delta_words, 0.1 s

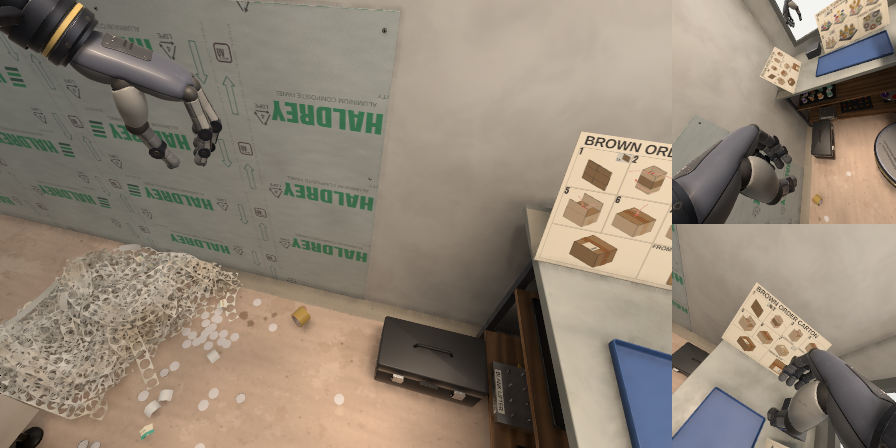R 622 239 228, -4 99 -12, 33 12 94, 40, tips 15 19 125, 21 74 126, 4 75 126, -12 75 122, -28 77 109. L -185 220 331, 0 100 0, -95 0 -32, 17, tips 15 -31 124, 21 -62 125, 4 -62 125, -13 -63 122, -28 -65 109. Base. Head 4 46. Camera 1393, 0 72 70, 100 0 0

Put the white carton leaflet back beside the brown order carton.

R right 1 near 1 tipaway 0 close 1t500500500i500500500m500500500r500500500l500500500 L right 1 up 1 close 1t500500500i500499500r500500500l500501500 B500500514
